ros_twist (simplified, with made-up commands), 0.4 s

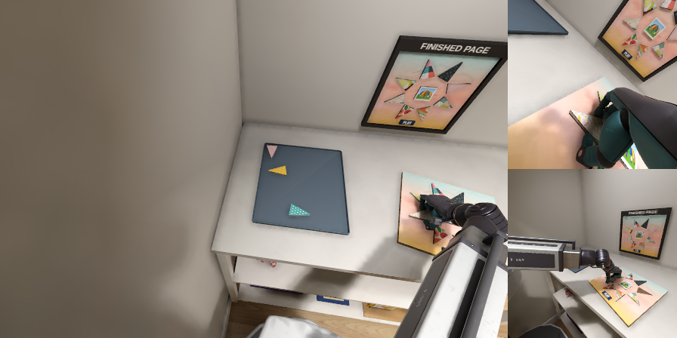R 641 -106 11, 1 0 -100, 92 39 1, 17, tips 18 22 105, 17 75 106, 7 34 79, -8 30 72, -18 31 63. Base. Camera 20 206 770, 55 29 -78, 48 -88 0

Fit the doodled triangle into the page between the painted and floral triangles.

twist: {linear: {x: -0.020, y: 0.012, z: 0.001}, angular: {x: 0.00, y: 0.00, z: 0.00}}
gripper: {position: 0.018}
thumb: {thumb_x: -0.002, thumb_y: -0.001, thumb_z: -0.001}
index: {index_x: 0.000, index_y: 0.000, index_z: 0.000}
middle: {middle_x: 0.000, middle_y: 0.003, middle_z: 0.008}
ring: {ring_x: -0.002, ring_y: 0.003, ring_z: 0.010}
little: {little_x: 0.000, little_y: 0.002, little_z: 0.009}
cmd_vel: {linear: {x: 0.000, y: 0.000}, angular: {z: 0.000}}
